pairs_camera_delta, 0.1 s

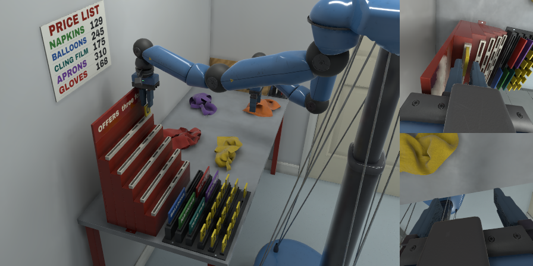R 265 -137 1854, -1 84 54, 34 -50 79, 94. L -208 -120 1528, -1 84 54, 94 19 -28, 18. Base. Camera 1097, 1 -84 -54

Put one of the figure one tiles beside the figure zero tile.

R: position x=+0 y=+0 z=+0 | L: position x=+7 y=-8 z=-8 rotation rx=+0.7 ry=-0.9 rz=+1.5 | base forward=+0 left=+0 turn_left=+0.0
